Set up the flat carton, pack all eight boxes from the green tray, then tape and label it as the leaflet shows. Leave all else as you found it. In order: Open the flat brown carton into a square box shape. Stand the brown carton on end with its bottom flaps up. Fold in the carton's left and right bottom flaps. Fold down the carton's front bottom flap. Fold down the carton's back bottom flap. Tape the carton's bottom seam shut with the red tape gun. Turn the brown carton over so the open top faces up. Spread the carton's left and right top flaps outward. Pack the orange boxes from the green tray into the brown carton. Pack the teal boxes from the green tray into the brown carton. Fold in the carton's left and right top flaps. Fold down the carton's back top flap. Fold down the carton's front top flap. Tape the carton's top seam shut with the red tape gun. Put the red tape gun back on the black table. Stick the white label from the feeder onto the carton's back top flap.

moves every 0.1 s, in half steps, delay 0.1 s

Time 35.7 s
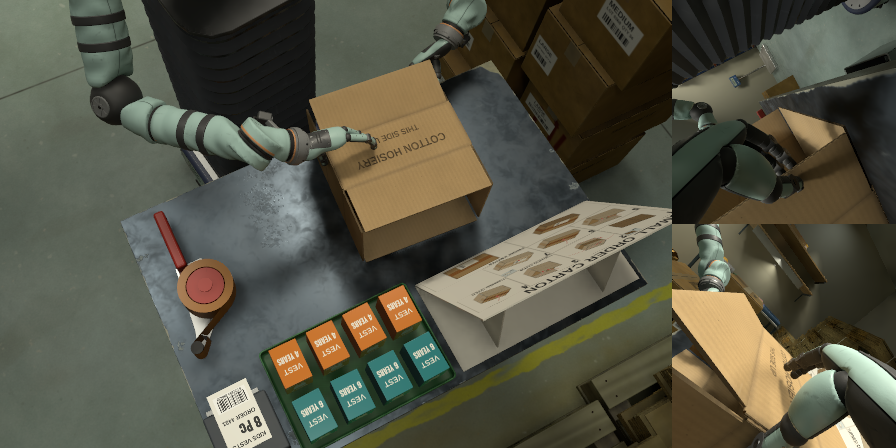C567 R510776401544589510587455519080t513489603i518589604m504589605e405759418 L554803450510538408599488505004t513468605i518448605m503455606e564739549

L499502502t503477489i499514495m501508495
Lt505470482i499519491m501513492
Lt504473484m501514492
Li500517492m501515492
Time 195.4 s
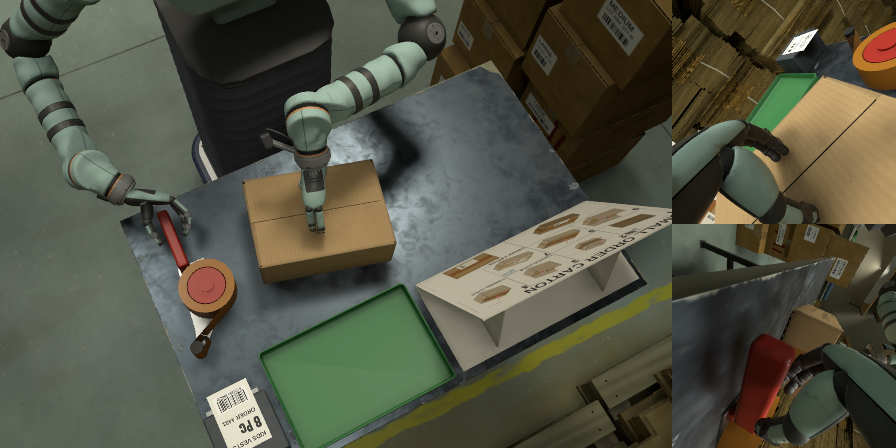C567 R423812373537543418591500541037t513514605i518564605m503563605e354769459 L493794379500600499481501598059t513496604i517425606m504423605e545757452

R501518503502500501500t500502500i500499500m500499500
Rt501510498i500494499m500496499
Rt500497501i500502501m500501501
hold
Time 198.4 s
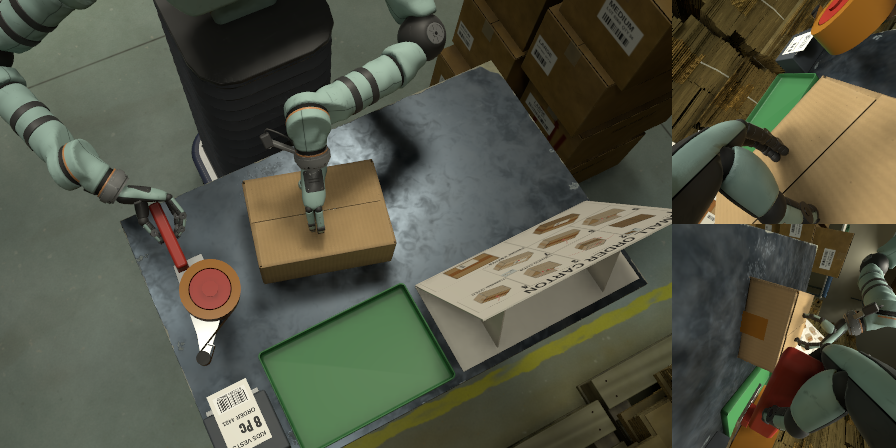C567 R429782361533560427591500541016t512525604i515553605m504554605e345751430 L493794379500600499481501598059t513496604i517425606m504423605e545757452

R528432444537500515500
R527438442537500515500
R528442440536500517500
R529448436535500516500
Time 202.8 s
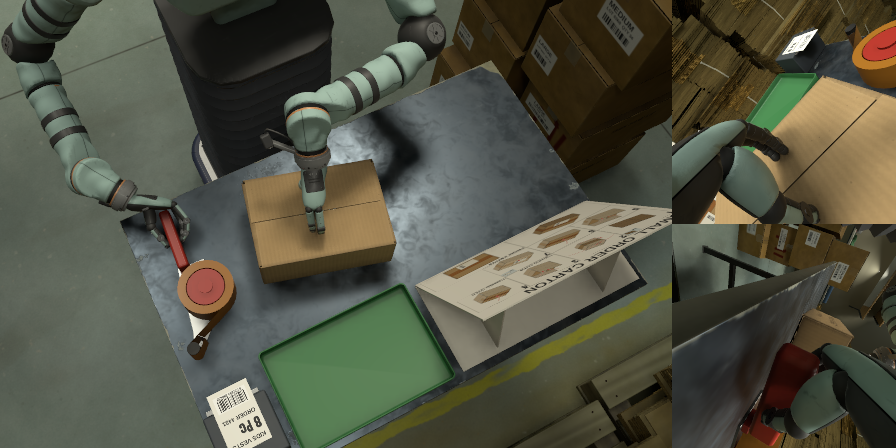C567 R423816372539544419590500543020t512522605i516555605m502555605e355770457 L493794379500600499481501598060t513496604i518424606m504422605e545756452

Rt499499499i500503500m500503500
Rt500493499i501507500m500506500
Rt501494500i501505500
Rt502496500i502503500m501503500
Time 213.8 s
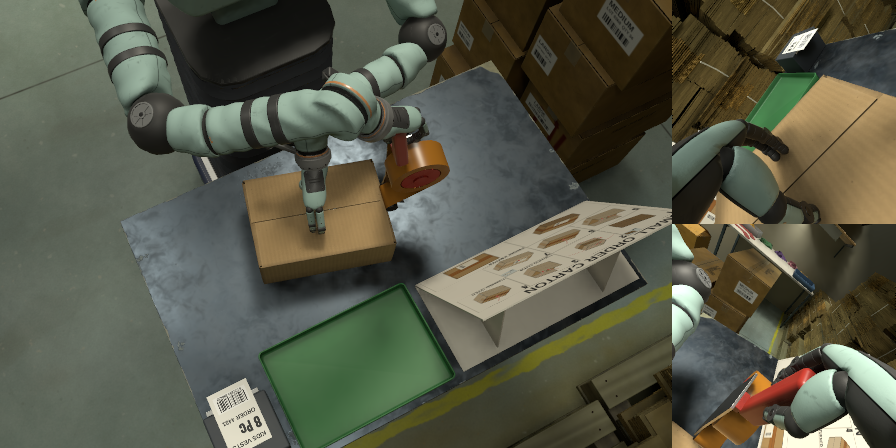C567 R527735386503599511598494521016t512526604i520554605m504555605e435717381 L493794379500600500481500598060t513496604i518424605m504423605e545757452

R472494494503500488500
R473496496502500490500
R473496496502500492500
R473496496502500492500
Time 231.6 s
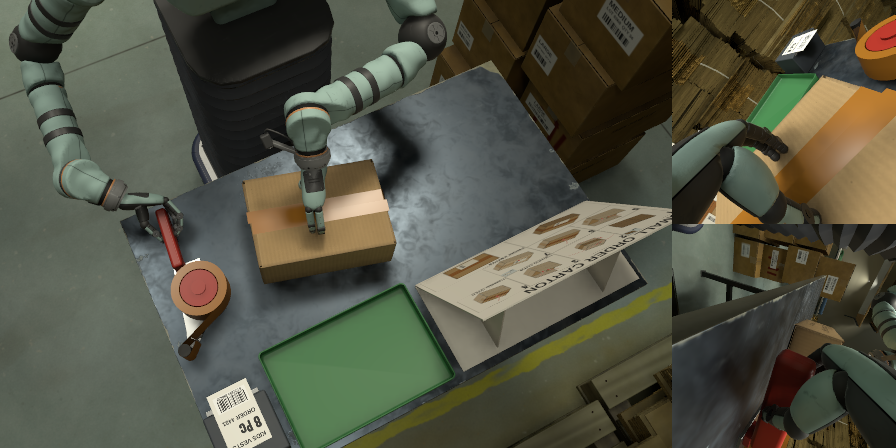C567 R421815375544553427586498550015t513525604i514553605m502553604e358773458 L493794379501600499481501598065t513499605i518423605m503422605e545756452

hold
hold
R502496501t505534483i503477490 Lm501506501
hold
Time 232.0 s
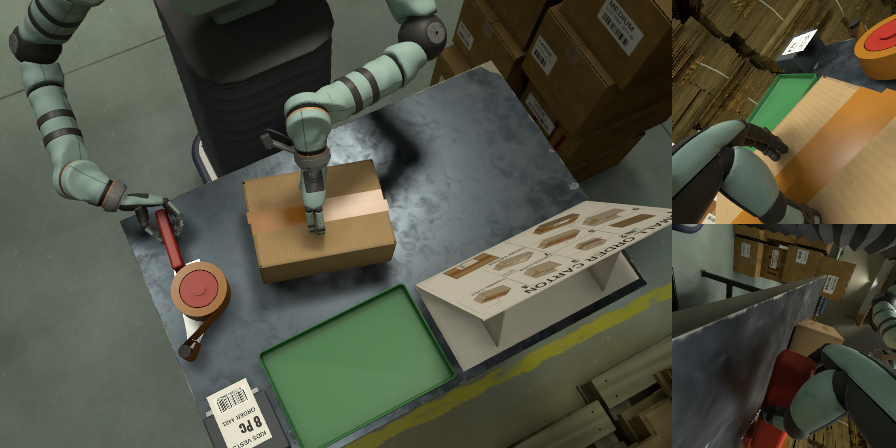C567 R421815374544553427586498550015t513525604i514553605m502553604e358773458 L493794379501600499481501598065t513499605i518423605m503422605e545756452

R502500501500500500500t502518494i501488496m501496499
R502508501t501500500i498499500m500499500
R502508501t501499500i497501500m500500499
Rt501499500i499502500m499501500 Lm500507500
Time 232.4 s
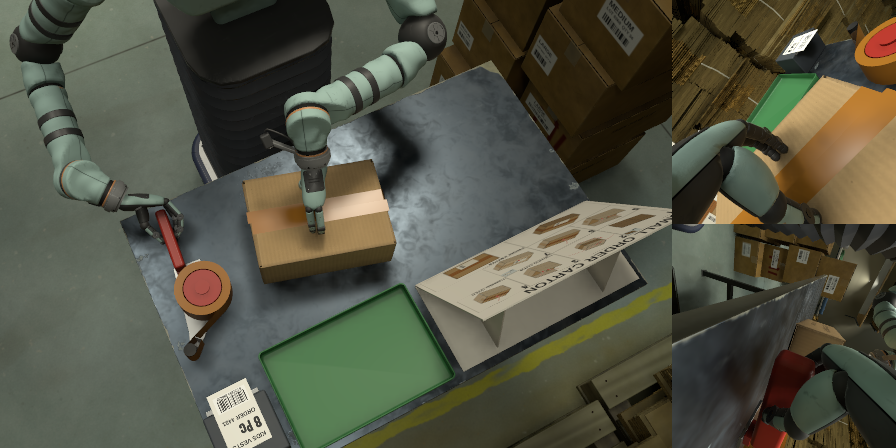C567 R421816374543553427587498550018t512523604i515554605m503554605e358773458 L493794379501600499481501598064t513499605i518423605m504422605e545756452

Rt500499500i499502500m500502500
Rt500499500i499503500m500503500
R502492501t500491500i499509500m500509500
R502480501t500487500i501514500m500514500 Lt501493500m500506501
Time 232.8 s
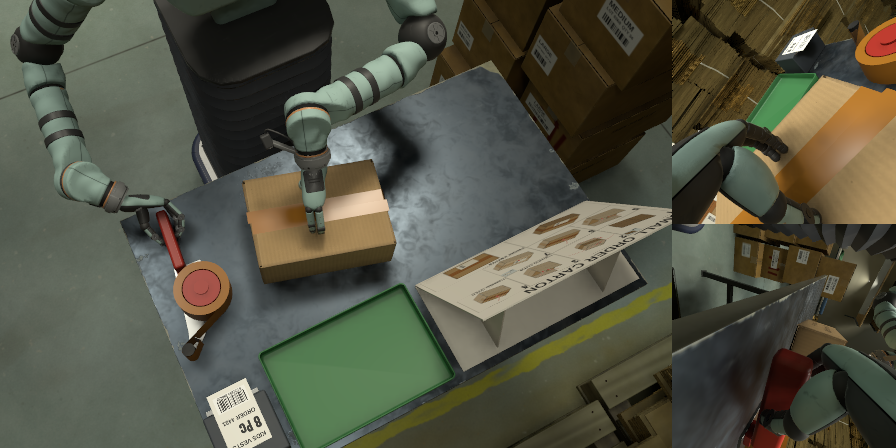C567 R421816374544553427586498550023t513521604i514557605m503557604e358773458 L493794379501600499481501598064t513499605i518423605m504423605e545756452

R500466500500502500500t500488500i503512500m501512501
R502456501498504499500
R504454502494508499500
R505456503490514498500i501501500m500501500e508504535
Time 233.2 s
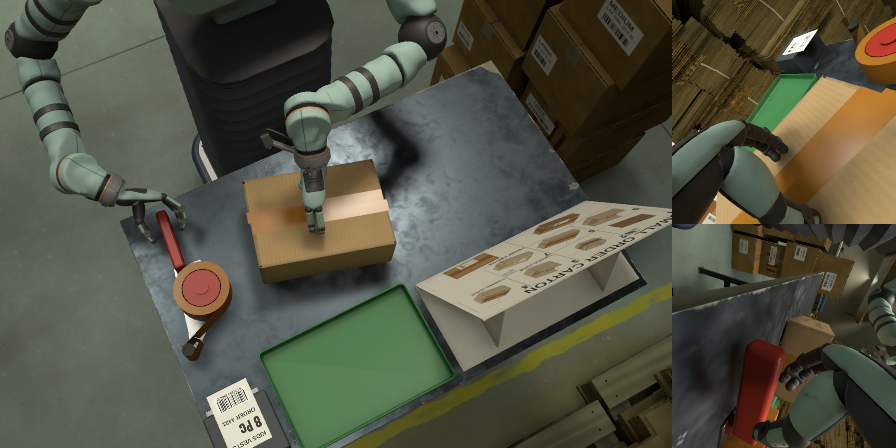C567 R421808374541551425588499547049t513509604i517570605m503570605e356771460 L493794379501600499481501598064t513499604i518423605m503422605e545756452

R505460503488518497500
R506466505488520497500
R505478504490514498500
hold
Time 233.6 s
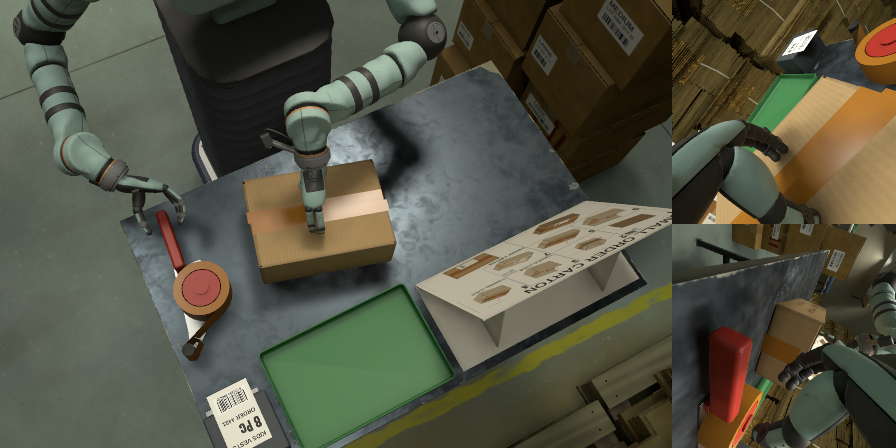C567 R421801375532544416593500536050t513508604i517571605m503570605e359772468 L493794379501600499481502598064t513499604i518423605m504422605e545756452

Lt501493501
hold
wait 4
R504500500
hold
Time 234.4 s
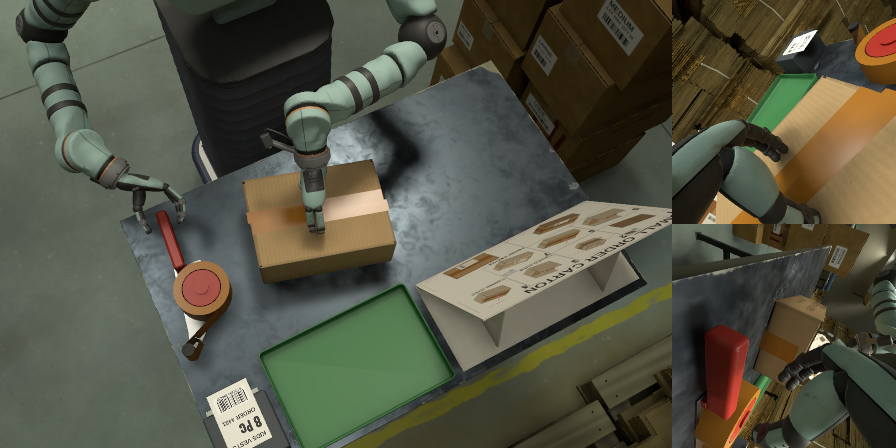C567 R421801375532544416594500535050t513508604i517571605m503570605e359773468 L493794379501600499481501598064t513499604i518423605m503422605e545756452

R502498501
hold
R501502498t500504500i500497500m500497500
R502524492t500506500i500495500m500495500
R502546486500496500500m500495500 Lm500506500
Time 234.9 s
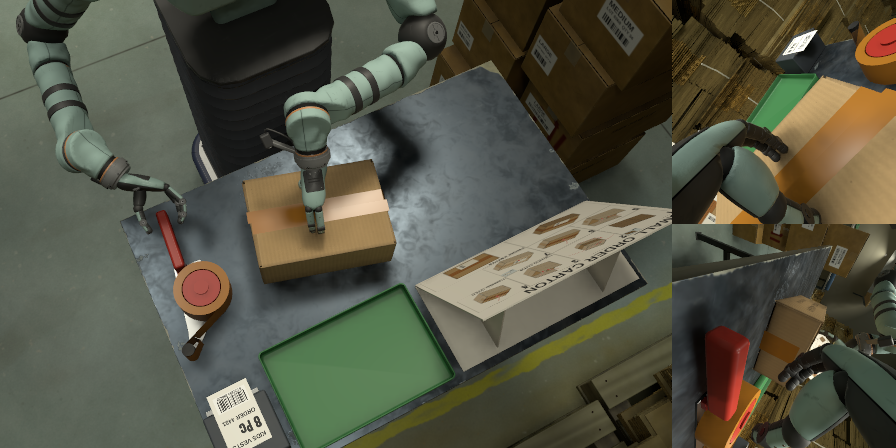C567 R421801375532544416594500535049t513509604i517570605m503570605e359773468 L493794379501600499481501598064t513499604i518423605m503422605e545756452

R503550488t500505500i501495500m500495500
R503544493i500498500m500499500
R501538498t501515498i500490499m500495499 Lt502493501
R502528501t500501500i500498500m500499500
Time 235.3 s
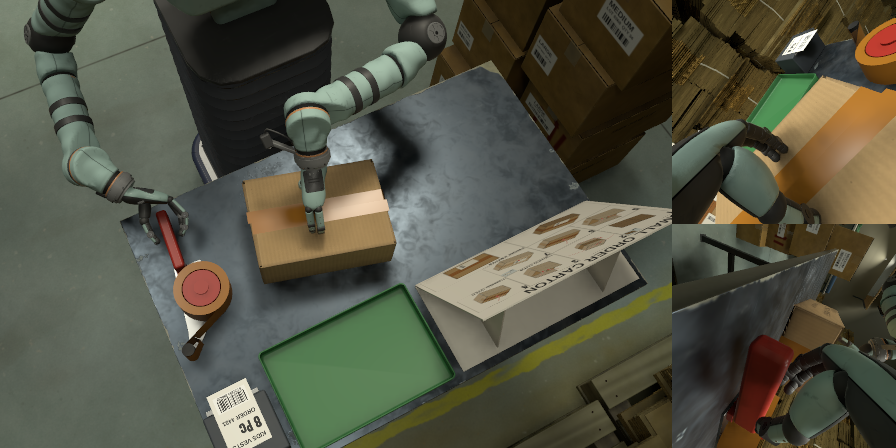C567 R422812373534543416593500537037t513515604i518565605m503564605e363776466 L493794379501600499481501598064t513499604i518423605m503423605e545756452

R502514501t501512498i500491499m500494499 Lm500505501
Rt499494501i500503500m500501500
Rm500501500
Rt499492501
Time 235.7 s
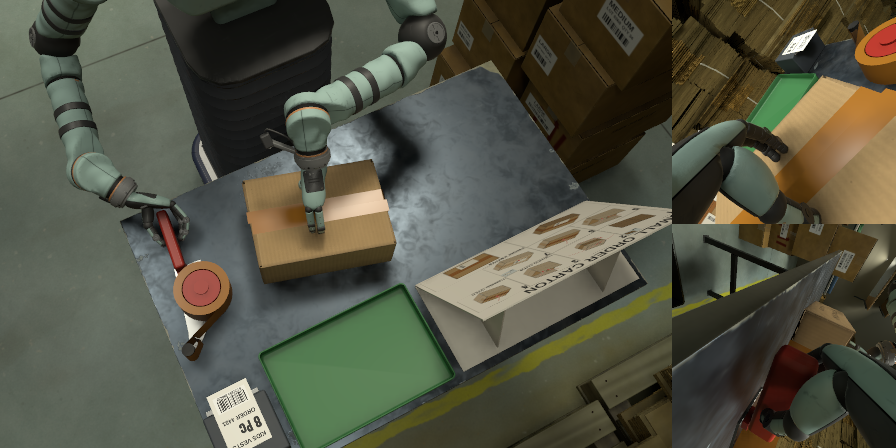C567 R422816373533543416593500537027t513521604i518559605m503561605e364777466 L493794379500600499481501598063t513499605i518423605m503423605e545756452

Rt500502500i500498500m500497500
R500500500t500510500i500491500m500491500
R500502500t500513500i500489500m500489500
Rt500506500i500494500m500495500 Lm500504500
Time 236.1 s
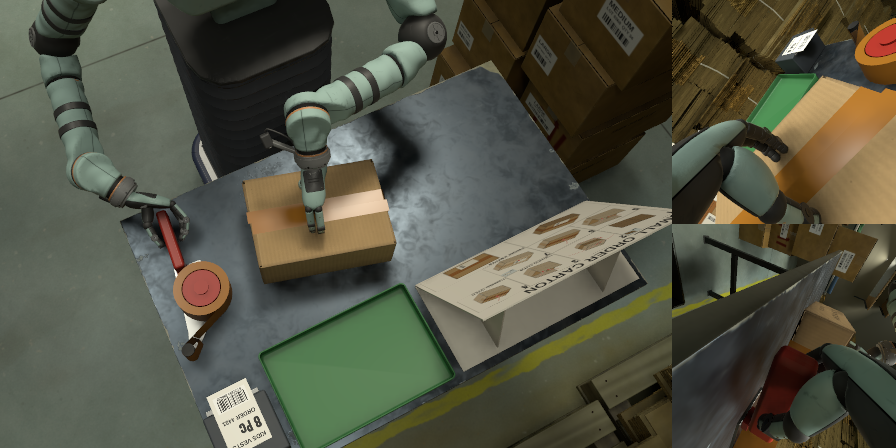C567 R422816373533544416593500537022t513522605i518557605m503557605e364777466 L493794379501600499481501598063t513499605i518423605m503423605e545756452

Rt501509497i500496499m500499499 Lt502494500
Rt503523491i500488495m501495497
Rt505534483i499480491m501490495
Ri499480491
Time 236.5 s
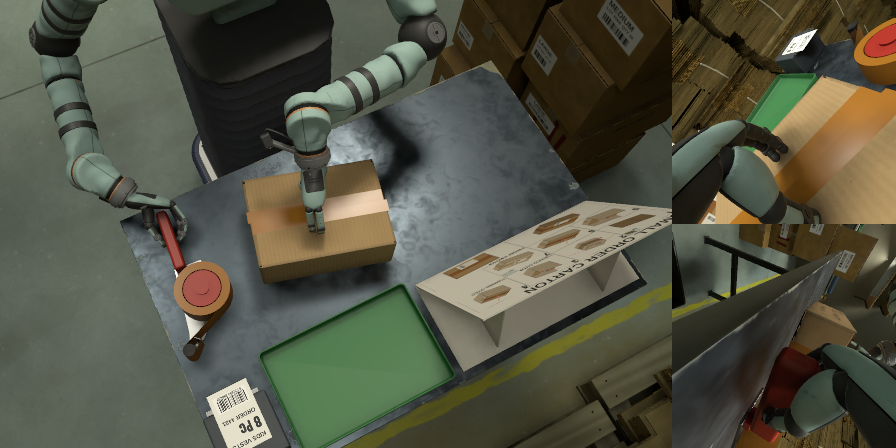C567 R422816372533544416593500537016t512525604i517554605m504555605e364777465 L493794379500600499481501598064t513499604i518423605m503423605e545756452

Rt505534483i499478490m500488495 Lt502494501m501504501
hold
hold
R504470495500504500500t504534482
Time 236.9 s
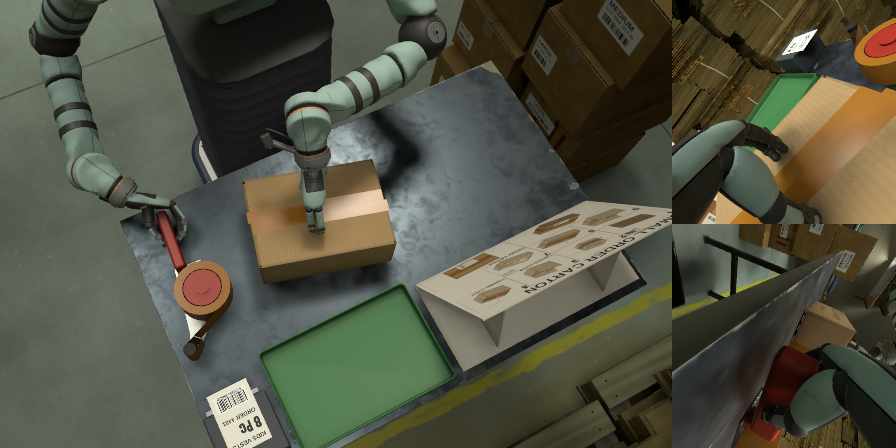C567 R422816372533544416593500537016t513525604i522553605m504554604e364777465 L493794379500600499481501598064t513499605i518423605m504423605e545756452

R507438490499508502500
R510414483498508504500e479488493 Lm500503501
R513402477500506504500e479488475
R513394471506502505500t507534482i493481491m500485493
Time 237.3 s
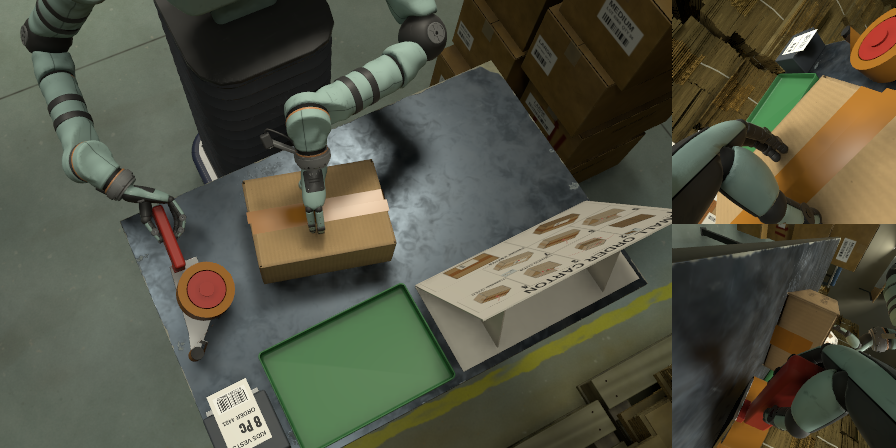C567 R423800369527546415595502532016t511525604i524551604m504556606e360774463 L493794379501600499481501598064t513499605i518423605m504423605e545756452

R516394465515498505500
R518406460527496508500 Lt501494500
R520418456535496510500t510534483m500484493 Lm500503501
R521426455537496510500
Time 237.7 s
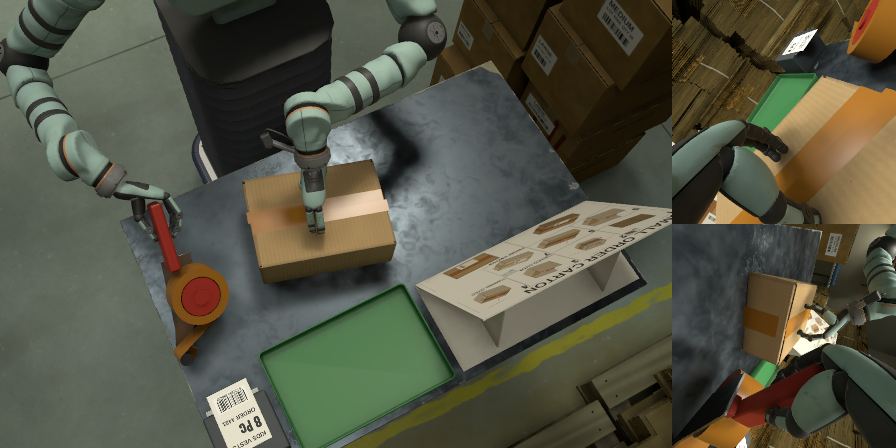C567 R426782362525560424594503534016t509526604i520552604m504557606e354769447 L493794379501600499481501598064t513499604i518423605m504423605e545756452

R519434454540496509500
R518440456540496509500 Lm500502501
R519444454539498511500t510534482
R523452451538500513500
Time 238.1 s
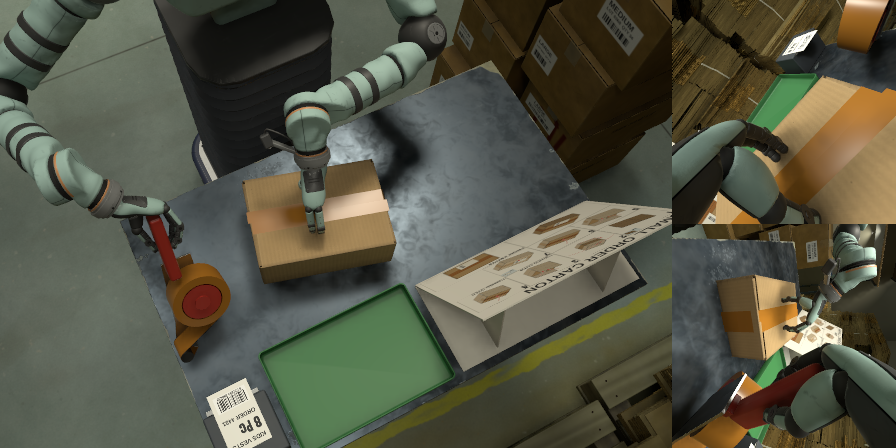C567 R430768351520585450593500537016t512526604i520553604m503555606e356752413 L493794379501600499481501598064t513499604i518423605m503423605e545756452

R524460447540500514500
R527468437540500514500 Lt501493501
R528474429537500515500t505534482i497477490m501488494 Lm500501501
R531476428535500514500
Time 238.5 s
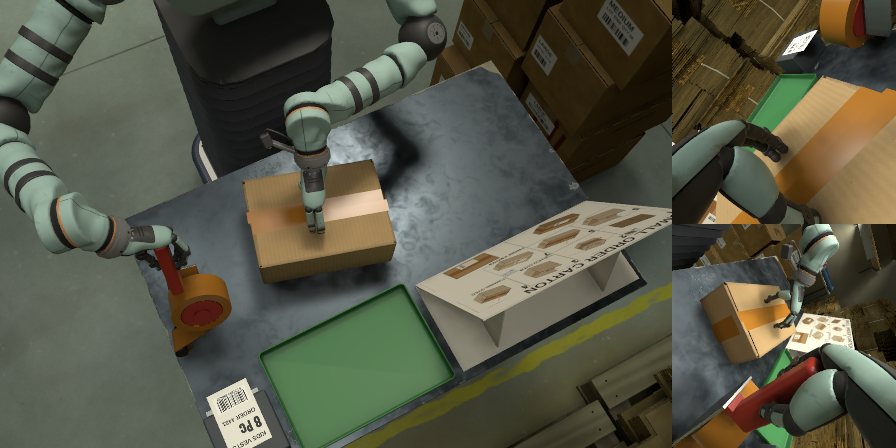C567 R435763338509597479593500538015t517526604i519555605m503554605e370738392 L493794379501600499481501598064t513499604i518423605m503423605e545756452

R531472433532500512500
R521456455520500509500t501533483
R512446479507500503500 Lm500500501
R505462494
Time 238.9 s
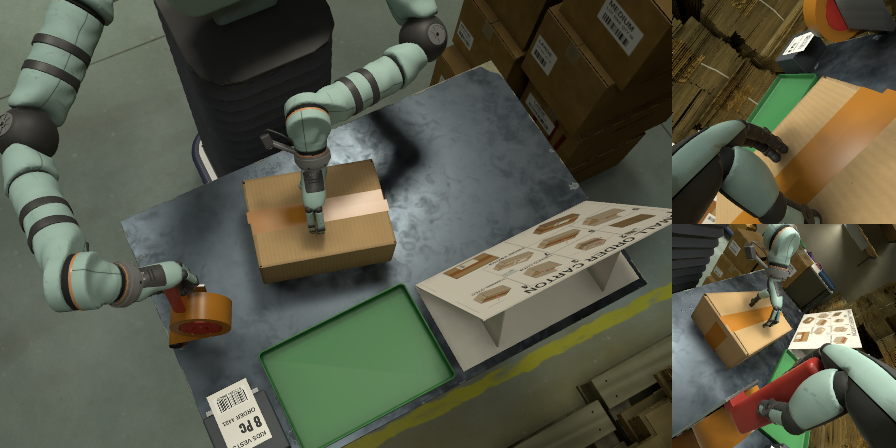C567 R439755328502600497593499538014t520527604i516555605m504552604e385725381 L493794379500600499481501598064t513500604i518423605m504424605e545756452

Rt498532483m500491496
R502494501499500502500 Lm500500501
Lt502493501m500500501
Rt497532484
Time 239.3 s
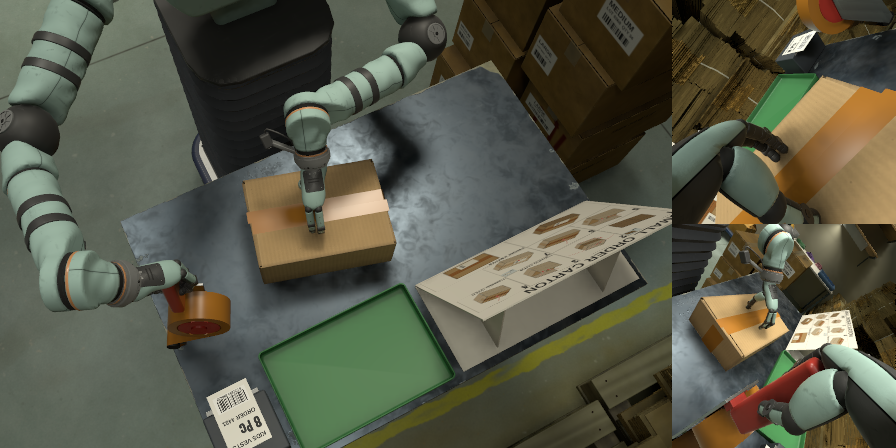C567 R439753328501600497593500538014t519527604i515555605m504552604e386724381 L493794379501600499481501598064t512499605i518423605m503423605e545756452

R503494503501500498500
R501474516504500495500
R502452529509500491500t497532483 Lm500499501
R505432542511502485500
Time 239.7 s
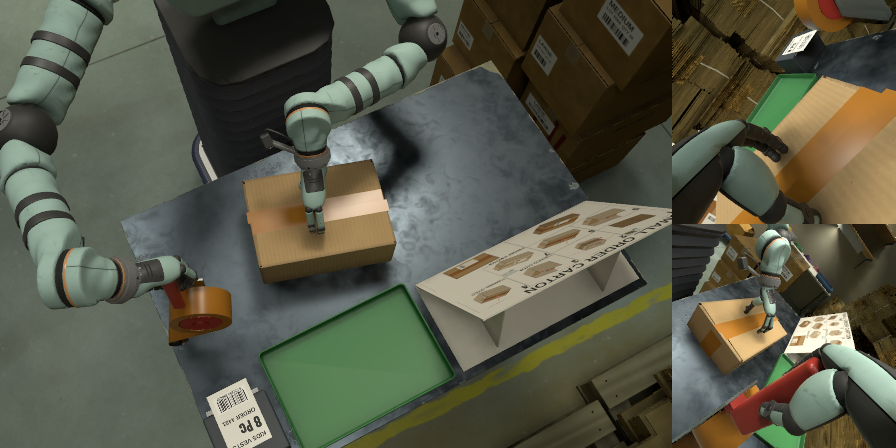C567 R440749331505600500593496537015t517526604i515555605m503552605e384723381 L493794379500600499481501598064t513499605i518423605m503423605e545756452

R512422550515502483500e483502508
R530422545514504478500 Lt502493500
R550428536514508474500
R573442523513512471500t501532484m501488494 Lm500499501
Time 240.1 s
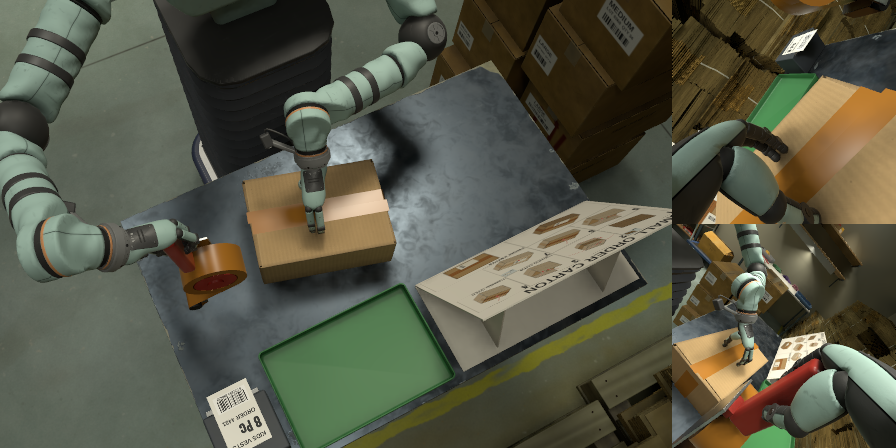C567 R446733341521597509592477532015t512526604i516554605m503554605e383725382 L493794379501600499481501598063t513499605i518423605m503422605e545756452

R593458512512516470500
R609472508511516472500
R614482511507512475500 Lt502494501
R619490515505508480500e579536497
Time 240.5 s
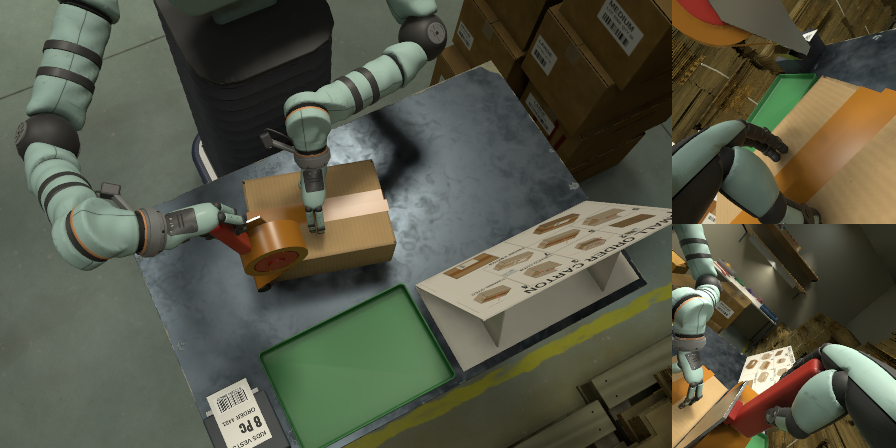C567 R466726343538591514589460521016t509526604i516554605m504555605e391731381 L493794379501600499481501598064t513499604i518423605m503423605e545756452

R619496519502504486500e585528497
R619500524501502489500t508533484i501479490m500486493
R619500528 Lm500498501
R616498536501500498500
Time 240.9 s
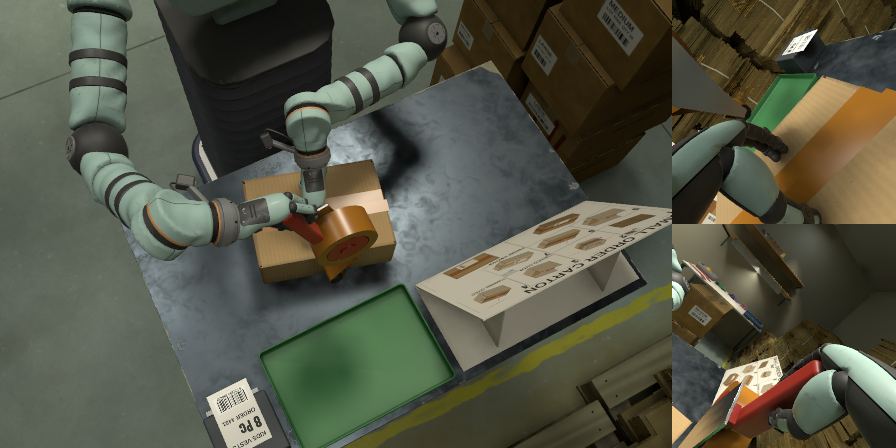C567 R492726348546588514586452518015t506526603i514553604m504555605e409736380 L493794379501600499481501598064t513499605i518423605m504423605e545756452

R615498542499500502500t511533484i503479491
R614496550499500506500
R610494557499500511500
R608494558498502514500t509534483i497481491m499486494e586472518 Lt501494500
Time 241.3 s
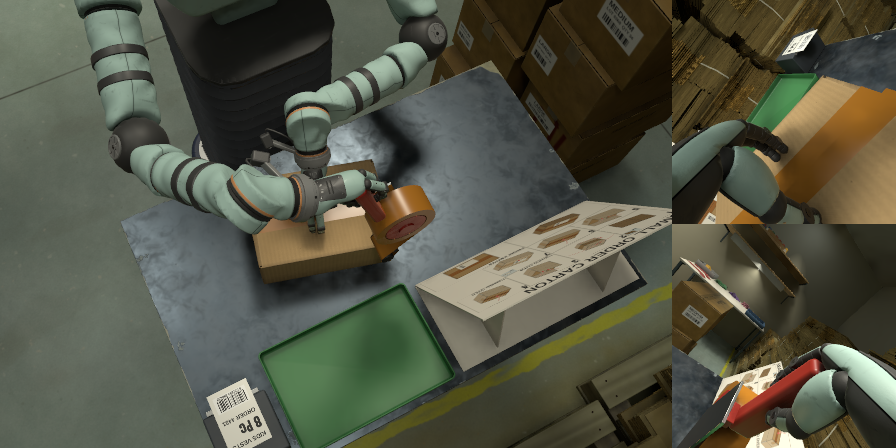C567 R520726360541590515588457518015t508525604i522551605m506555605e430732382 L493794379500600499481501598064t513499605i518423605m504423605e545756452

R605498559498502514500 Lm500498501
R595512561497500516500t511534483 Lt501495500
R580530561496500518500
R560550561496502518500 Lm499498501
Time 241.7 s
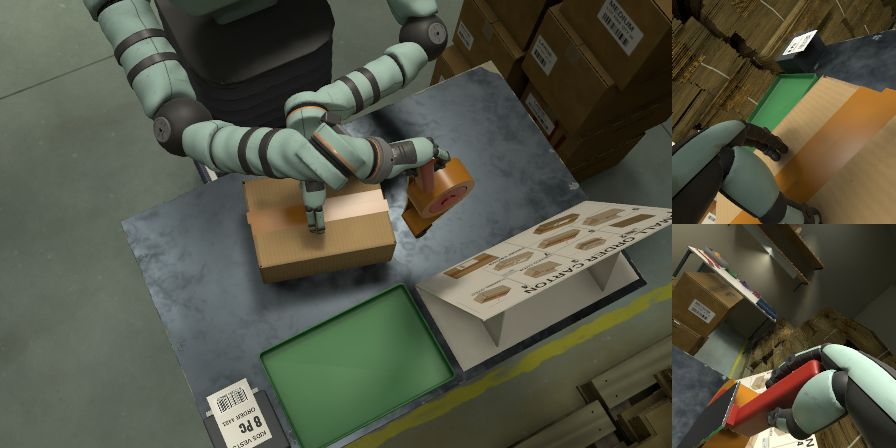C567 R538728371530594514593468518014t508525604i526549604m505556605e444727386 L493794380500600499481501598064t513499604i518423605m504422605e545756452

R545564560496502518500t513535482m499485492e532508521
R523566555495500515500t513535482i491482491e514516513
R504558544493500510500
R488540530494500504500t513535481m499486493
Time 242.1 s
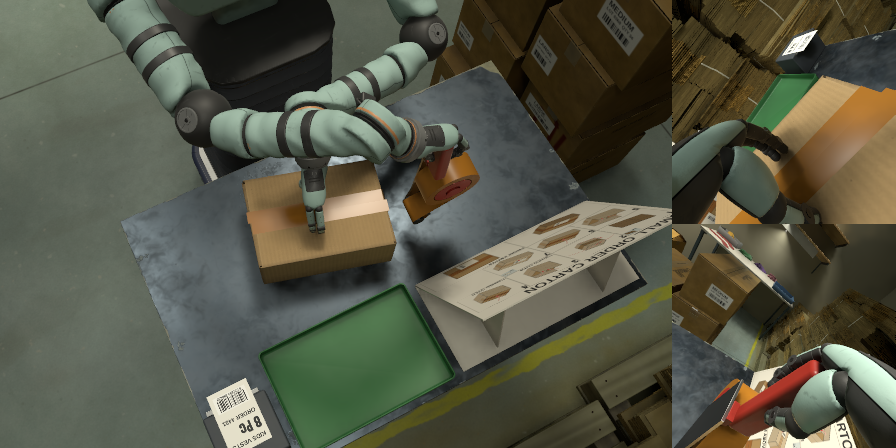C567 R546744385517598510597482519016t513525604i516553605m504553604e451730391 L493794380500600499482501598063t513498604i518423605m504422605e545756452

R479524517496500500500t509535482i501479491m500489496 Lt500496501
R474510508496500498500t502535482m500493498
R476502504497500497500t497534483m500496499 Lm499498501
R486496502t495534483i501478490
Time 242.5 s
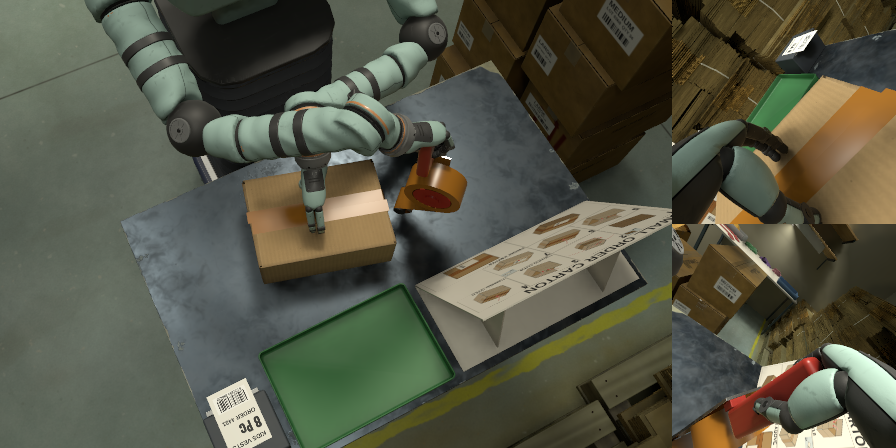C567 R542748388517598506596482519013t523525604i517554605m504548603e445736390 L493794379500600499481501598063t513499605i518423605m504423605e545756452

R496496500499500497500 Lm499498501
hold
R499496497t496534483
R498494499
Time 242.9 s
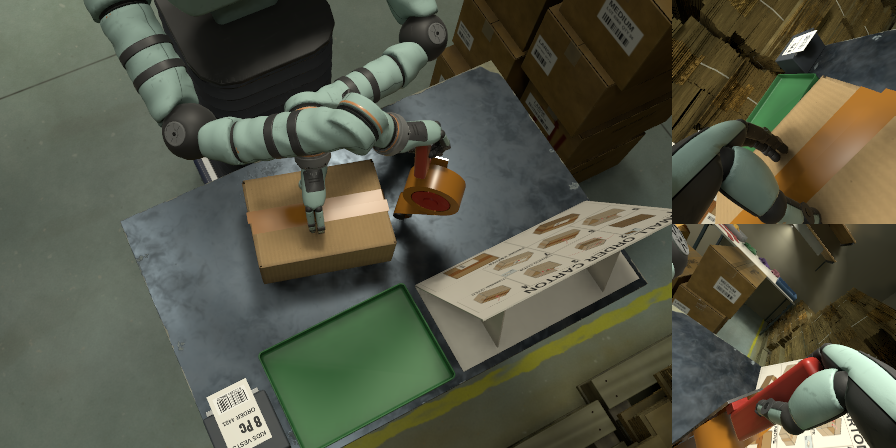C567 R541748388518598506596481519013t521526604i513554605m503549603e445737390 L493794379500600499481501598063t513499605i518423605m504423605e545756452

R493494506t495534483i503477490 Lt500496500
R485496513498500499500
R480496511497500501500t495534483 Lm499497501
R478494505498500504500
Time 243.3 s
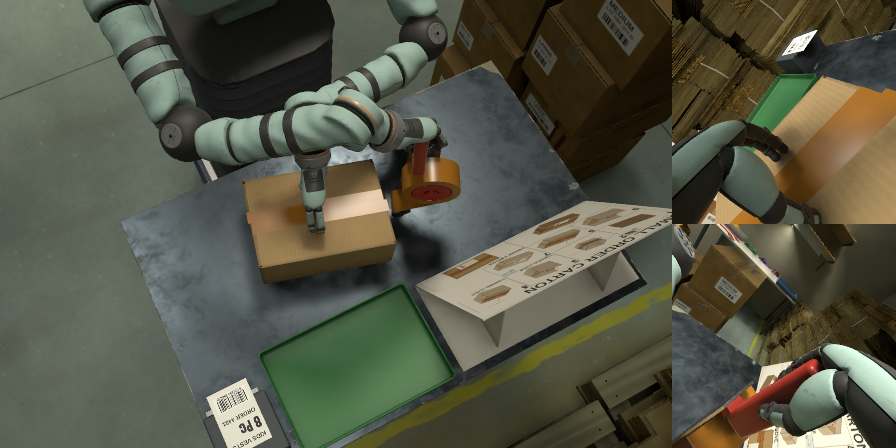C567 R538748389518598505596482519016t513525604i520554605m503554605e442738389 L493794379500600499481501598064t513499604i518423605m503422605e545756452

R480494500499500506500i497479490m501488494
R486496498498500508500
R492496498497500512500t508533484m500486494 Lt500497501
R496496498497500516500
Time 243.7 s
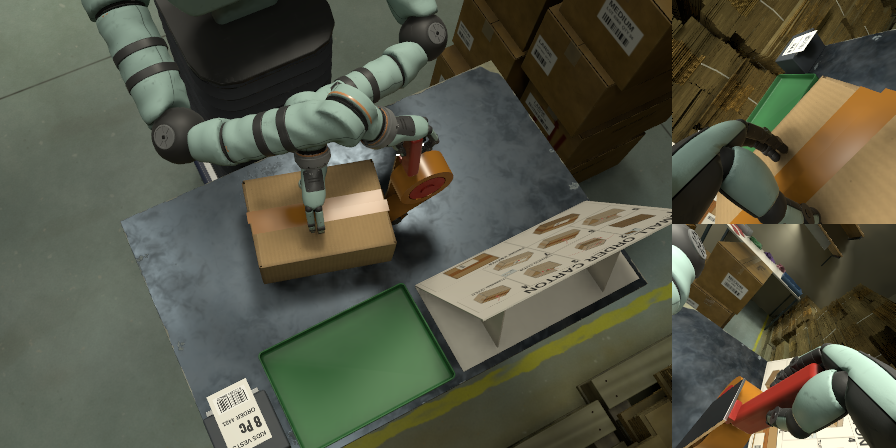C567 R535748389512599503597488519015t507525604i520551604m505555604e441735387 L493794379500600499481501598063t513499604i518423605m503422605e545756452

R498494499498500519500t510534483i497482492
R498494499498500519500 Lt500497500
R497494501497500516500
R497496501495500515500
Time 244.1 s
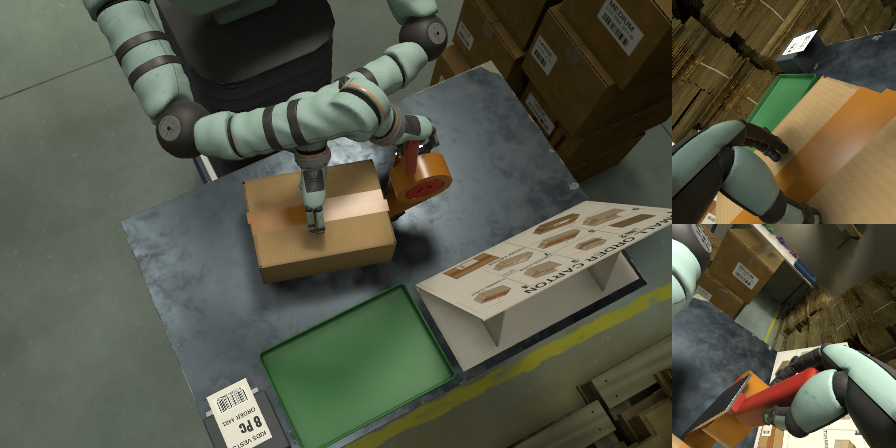C567 R535748389500600501598500519016t512525604i521553605m504554604e444729387 L493794379500600499481501598063t513499605i518423605m504423605e545756452

R498496499497500512500i495479491m500488496
hold
L501514503t500498500
Ri490478489m500486494
